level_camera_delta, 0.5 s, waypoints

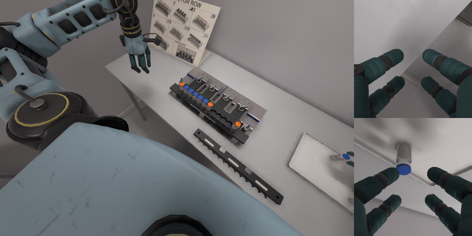R 669 457 56, -4 88 47, -100 -1 -5, 30, tips 18 -23 131, 19 24 131, -19 23 131, -19 -23 131. L -142 355 415, 0 100 0, -7 0 -100, 20, tips 19 18 131, 19 -18 131, -19 -18 131, -19 18 131. Base. Camera 550, 0 90 44, 100 0 0

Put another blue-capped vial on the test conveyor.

R512504495499503499501t500500500i500500500m500500500r500500500 L500501500500500500499i500500501m500500500r500500500 B500500500
